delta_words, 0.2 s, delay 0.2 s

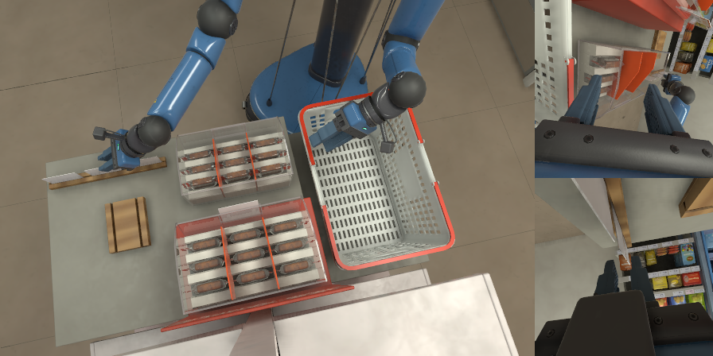R -442 959 307, -77 61 -16, 21 0 -98, 20. L 133 842 321, -73 61 -30, -62 -78 -10, 56. Base. Camera 1210, 0 96 27, 100 0 0

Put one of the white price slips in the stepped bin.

R left 26 down 21 near 6 tipaway 0 L right 0 B500500500
